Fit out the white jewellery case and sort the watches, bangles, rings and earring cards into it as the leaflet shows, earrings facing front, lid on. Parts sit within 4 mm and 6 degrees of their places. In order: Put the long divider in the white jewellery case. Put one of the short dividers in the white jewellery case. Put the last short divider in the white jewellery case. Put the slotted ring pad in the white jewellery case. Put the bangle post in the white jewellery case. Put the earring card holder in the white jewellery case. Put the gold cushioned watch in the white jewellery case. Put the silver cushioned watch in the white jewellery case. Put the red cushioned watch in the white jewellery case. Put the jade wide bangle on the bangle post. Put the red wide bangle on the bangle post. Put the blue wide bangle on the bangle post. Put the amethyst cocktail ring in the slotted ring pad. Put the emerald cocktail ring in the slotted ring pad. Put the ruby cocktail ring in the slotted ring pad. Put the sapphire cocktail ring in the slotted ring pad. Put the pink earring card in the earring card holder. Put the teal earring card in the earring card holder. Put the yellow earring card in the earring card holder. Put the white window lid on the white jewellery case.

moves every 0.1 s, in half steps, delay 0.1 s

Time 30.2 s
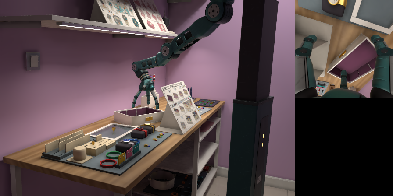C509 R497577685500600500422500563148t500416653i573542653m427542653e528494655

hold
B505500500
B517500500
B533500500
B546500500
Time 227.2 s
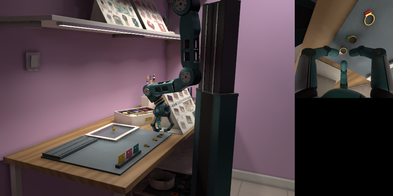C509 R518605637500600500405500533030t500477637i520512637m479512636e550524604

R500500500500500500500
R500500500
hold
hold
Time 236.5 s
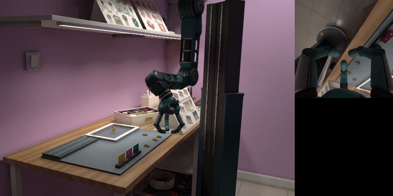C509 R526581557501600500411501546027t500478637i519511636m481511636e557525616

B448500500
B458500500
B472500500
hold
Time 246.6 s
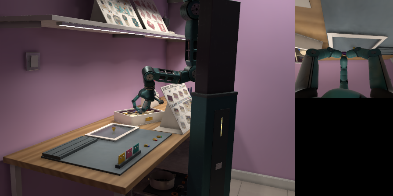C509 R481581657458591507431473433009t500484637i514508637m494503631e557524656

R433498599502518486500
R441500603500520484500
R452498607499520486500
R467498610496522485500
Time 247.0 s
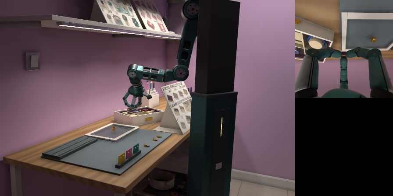C509 R469581678470595511420481443009t500484637i514508637m494503631e538523657

R484498612496522485500
R515498608494522487500
R542500602494522489500
R569500591497520492500
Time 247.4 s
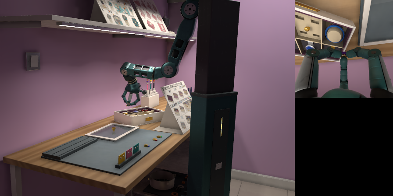C509 R472581701481598510411487457009t500484637i514508637m494503631e529520665

R582500581497516492500
R586506572495518491500t500506496i492496495m500500501
R576514570493520488500t500507495i491495494
R554530555488522482500
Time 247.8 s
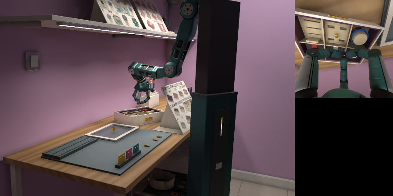C509 R487581715487599508406490468009t500484637i514508637m494503632e533521668

R528542539485522478500
R511550520488516484500
R503548510494510492500
R501530502
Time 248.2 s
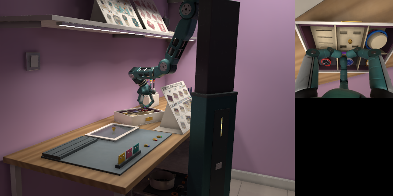C509 R493592722499600499402499482009t500485637i514508637m494503632e526516679

hold
Rt500506496i492496495m499500500
R500500500t500504497i494498497m497502502
Rt500503497i495498497
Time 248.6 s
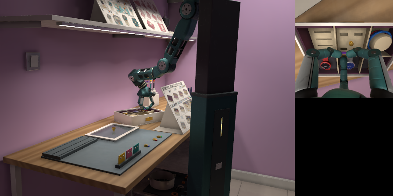C509 R493593722499600500402499483009t500485637i514508637m494504633e525516679

hold
Rt500503498i495498497
Ri495498497
hold
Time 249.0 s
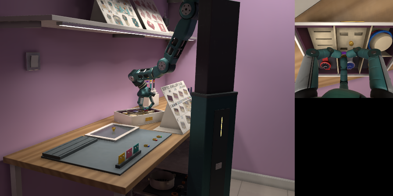C509 R493593722499600500402499483011t500484636i514508637m491505634e525516679

hold
R500510500
R502520499
R502524499
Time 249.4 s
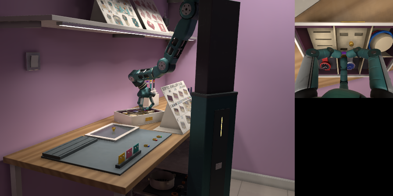C509 R493595722499600500402499483011t500484636i514508637m491505634e525515680

R500522500502500499500
R498512504
R493504508
R493496508
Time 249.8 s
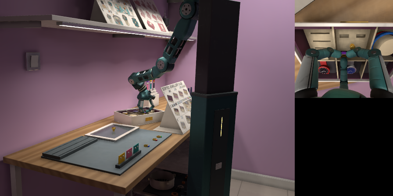C509 R493598723500600500402500483011t500484636i514508637m491505634e522514681

R497492505
R497488505
R495486507
R492488509
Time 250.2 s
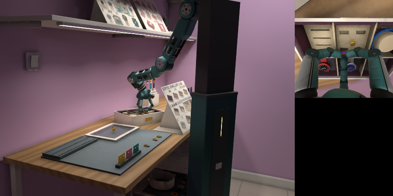C509 R492596724500600501402500483011t500484636i514508637m491505634e522513682

R490492510
R489496512
R490498513
R493500508
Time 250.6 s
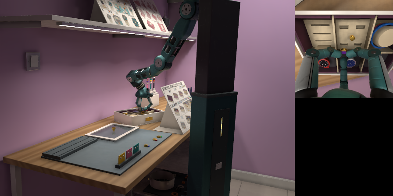C509 R490595726500600501402500483011t500484636i514508637m491505634e520512684

R498498501
R513500484i495498497
R528498468i495498497
R540498453i494498497
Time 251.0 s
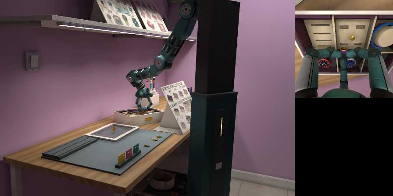C509 R492595724500600500402500483011t500484636i514508637m491505634e523514681

R543498451i494498497
R535502460t500504497i493498496m501500499
R521508475t500504498i494498497m499500500
R508508488t500503498i495499497
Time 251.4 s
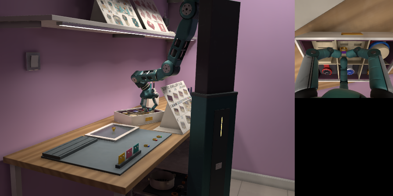C509 R499595716500600501402500483011t500484637i513508637m492505634e532519673

Ri495499497
R498500501i495499497
Ri495499497
Ri495499497
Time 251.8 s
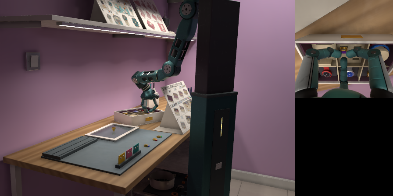C509 R499595715500600501402500483011t500484637i513508637m491505634e532520673

Ri495499497
Ri495499497
Ri495499497
Ri495499497
Ri495499497
R500500500499498498500i495499497
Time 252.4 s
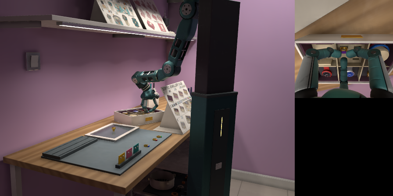C509 R499595715500600501402500483011t500484637i513508637m491505634e532520673

R499502498496498498500i495499497
R497506500494496499500i495499497
R498514501i495499497
R500520500i495499497
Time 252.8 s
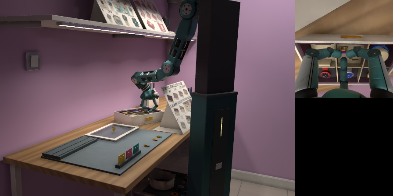C509 R499597715501600498402500480011t500484637i513508637m491505634e531519674

R500514500i495499497
Ri495499497
Ri494499497
Ri494499497
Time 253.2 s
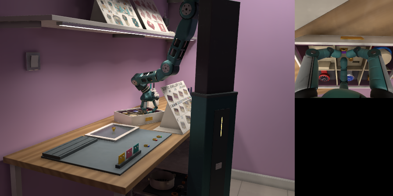C509 R499599715501600498402500480011t500484637i513508637m491505634e530519675

R500500500499500498500i496499497
Rt500501499i499500499
Rt500499500i501500500
Rm499501500
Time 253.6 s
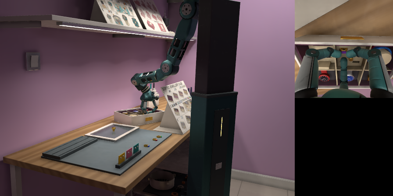C509 R499599715501600497402501480012t500484636i514508637m491505634e530518675

hold
Rm497502501
Rm497502502
R500496500t500498500i502501500m495503502
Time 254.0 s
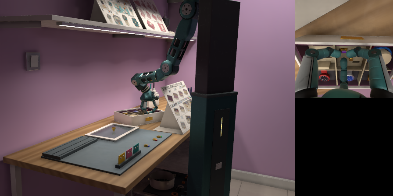C509 R499599715501600497402501480014t500483637i514508637m488507635e530518675

R500476500t500496500i504502500m494504502
R500456500501500502500m495503501
R500448497506496511500
R499452493512492518500
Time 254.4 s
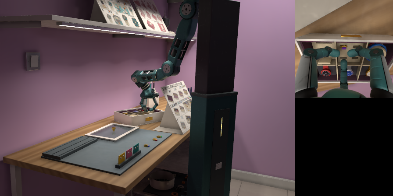C509 R499591715498600499402498479024t500480637i517510637m483510636e533520672

R492452481516492526500
R478454466516494530500
R459470448509504534500
R443488435500514533500
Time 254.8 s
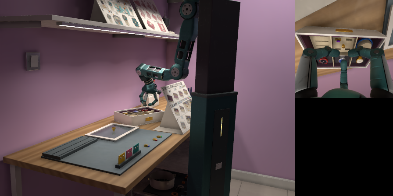C509 R494582709478597509405480476024t500479637i518510637m482510637e544524662

R438498434492520529500
R440500438487524528500
R444502442483526524500
R448502444481528521500
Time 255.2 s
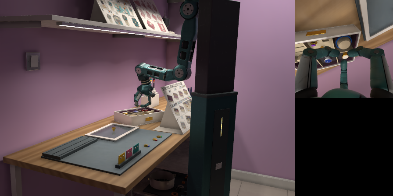C509 R481582695461592508408461494024t500479637i518510637m482510637e546524660

R452500446480530516500
R455500446477530513500
R459500445476530509500
R465500443475530507500
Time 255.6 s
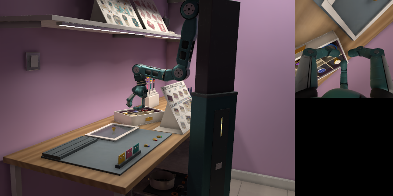C509 R472582685454588505413454517024t500479637i518510637m482510637e544524660

R474500439474528503500
R482500435474528500500
R496500427475528497500
R510500423475528494500
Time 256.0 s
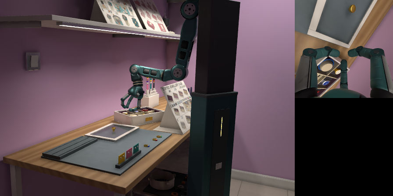C509 R467582670453589499421459546024t500479637i518510637m482510637e543524659

R531500417474526490500
R550500415476526486500
R568500418482522484500
R580500424485518484500
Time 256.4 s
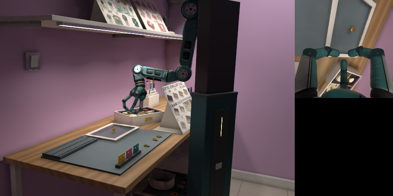C509 R477582652461592493429475565024t500479637i518510637m482510637e551524656

R589500432490518487500
R594502438494520492500
R595504443496522501500
R595510443498524507500
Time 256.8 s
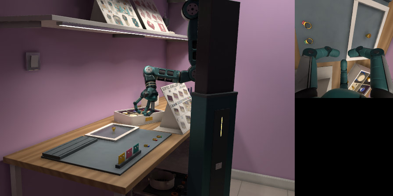C509 R496582638465594494438482576024t500479637i518510637m482510637e571523655

R592526445499526508500
R585544450497526510500
R564570465497526510500
R539586479499524508500
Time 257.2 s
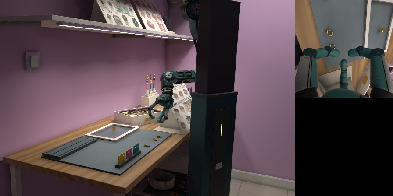C509 R512589629460592500453479586024t500479637i518510637m482510637e585518665

R517580489498518507500
R503560495499510506500
R500532497500504503500
hold
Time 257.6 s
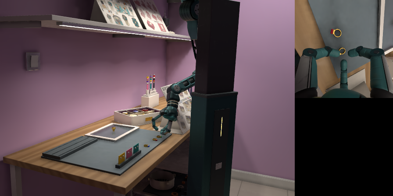C509 R515604627456590505464477591024t500479637i518510637m482510637e582518675

hold
R500500500
hold
hold
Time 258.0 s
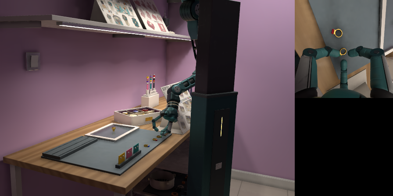C509 R515604627456590505464478591024t500479637i518510637m482510637e582518675

hold
hold
hold
R499500498
hold
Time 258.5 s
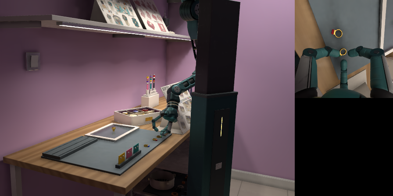C509 R515604627456590505464478591024t500479637i518510637m482510637e581518674

hold
hold
R501512502500496500500
R502524503499494498500
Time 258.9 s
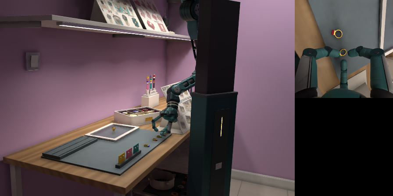C509 R515604627456590504464478591024t500479637i518510637m482510637e581518674

R501528502
R500522500500498500500
R500512500
hold
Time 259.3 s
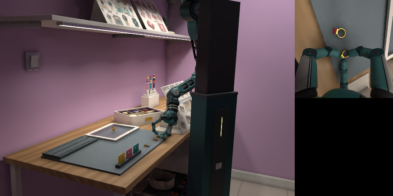C509 R515609627456590503461478590024t500480636i518510637m483510636e580519672

R501504502
hold
Rt500503501i497498500m502499501
Rt500505501i495497500m504498501
hold
Rt500504500i495497499m504498500
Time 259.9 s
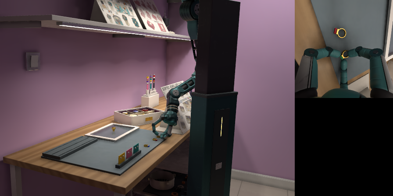C509 R515609627456590503461478590017t500484636i515508637m485509636e580519672

Rt500499500i495497499m500500501
Rt500500499i498499498m502499499
Rt500502498i497498497m505497497
Rt500505497i495497495m507496495
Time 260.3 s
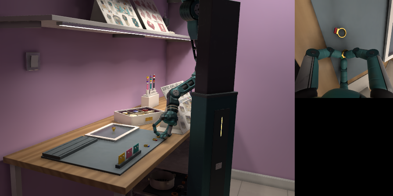C509 R515609627456590503461478589013t500484636i510506636m486508636e580519672

hold
Rt500506497i496498498m508495496
Rm508495495
hold
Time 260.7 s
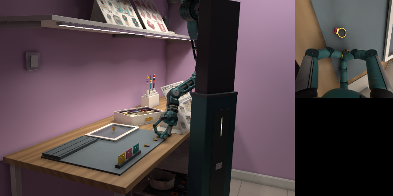C509 R515609627456590503461478589009t500484636i505503632m486508636e580519672

hold
R500484500
R498462501500502500500
R497436500500506497500t500505497i501501501m507496496
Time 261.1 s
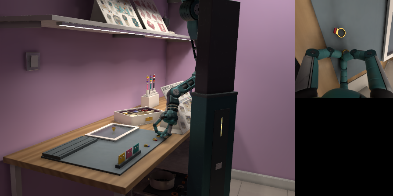C509 R515606627457590503461478590008t500484636i505503632m486508636e582518673

R494416502499510496500t500503498i503502502m504497497
R480406511499512493500
R458408521500516490500i502501501
R431428532500518490500t500504497i499500500m505497496
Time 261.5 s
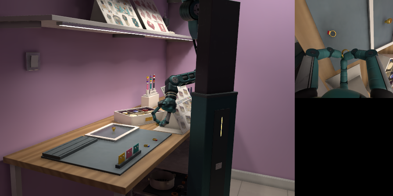C509 R511587629462592506468481593010t500484636i507504633m487508636e586517670

R408452542498518491500t500505497i499499499m506496496
R396476549498518491500i498499499m507496495
R393490555500518490500t500506496i498499498m508495494
R396498559498518488500
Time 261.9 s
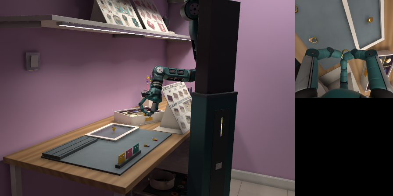C509 R494581638468594508478484596009t500484636i506504633m487508636e577522659

R404500566497520490500
R416500577497520490500
R432498587497522490500
R454498600496524488500
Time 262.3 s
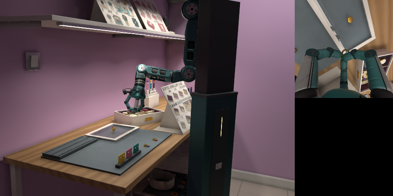C509 R474581655478597509492489599008t500484636i505503631m487508636e550524656

R477500610496524488500
R501500614494524489500
R518498613494522489500
R530498612494522489500
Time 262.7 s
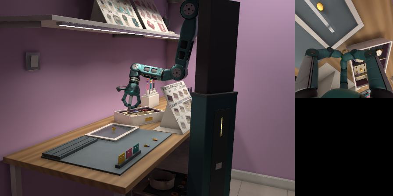C509 R472581675486599508507493600008t500484636i505503631m487508636e542523660

R534500611495522491500
R537500608495522491500
R538502605495520491500
R534514601495518491500
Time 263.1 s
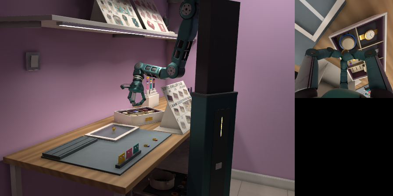C509 R481581701495600504523498597008t500484636i505503631m487508636e537521672

R530530589495516491500
R518554562497514492500
R509570534496510495500
R504568512
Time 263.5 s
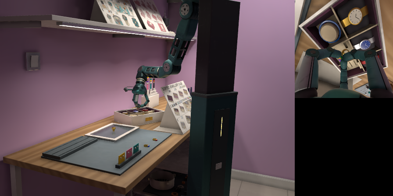C509 R485589714500600500532500595008t500484636i505503631m486508636e533518681

R501552504502502499500
R497528502
R492508506
R493496508t500505497i501500501m506495495
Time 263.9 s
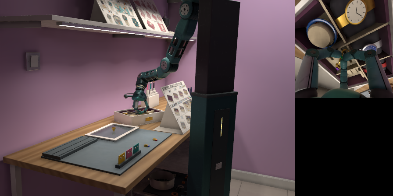C509 R485598716501600500534500594008t500484636i505503631m486508636e529515686

R495492507t500503499i503502503m504496497
R493488508t500504498i502501502m505496496
R493486508t500503498i502501502m504496497
R492488509i502501501m503497497
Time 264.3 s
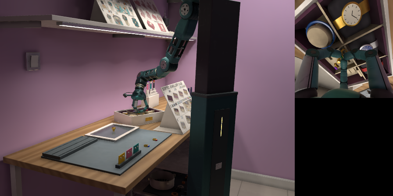C509 R484596717500600500534500594010t500484637i507504633m487508636e529514687

R490490510m503497497
R490496510m503497497
R492498512m503497497
R492500509m503497498
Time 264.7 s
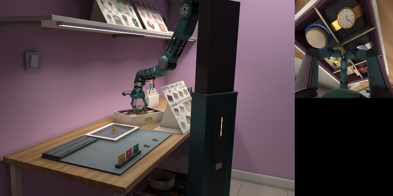C509 R482595720500600500534500594011t500484637i509505634m487508636e527512689

R498500501m503497498
R513500484m503497498
R528498468m503497498
R540498453m503497498
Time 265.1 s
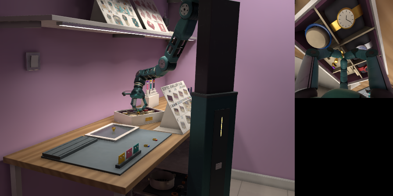C509 R484595717500600500534500594011t500484637i509505634m486508636e530515686

R543498451m503497498
R535502460m503496497
R521508475m503497498
R508508488m503497498
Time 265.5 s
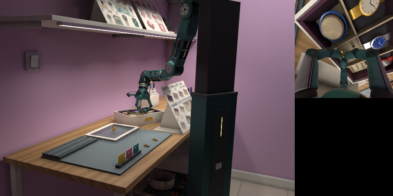C509 R491595709500600500534499594011t500484637i509505634m486508636e537520677

Rm503497498
R500500500m503496498
Rm503496498
Rm503496498
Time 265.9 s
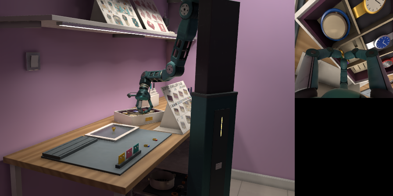C509 R491596708500600500534500594011t500484637i509505634m486508636e538520676

Rm503496497
Rm503496497
Rm503496497
Rm503496498
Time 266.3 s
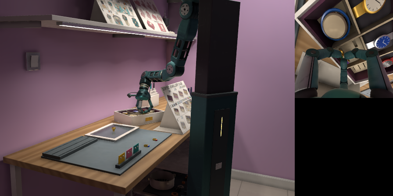C509 R491596708500600500534500594011t500484637i509505634m487508636e538520676

Rm503496498
R500500500m503496498
R500502500498502501500m503496497
R500506500m503496497
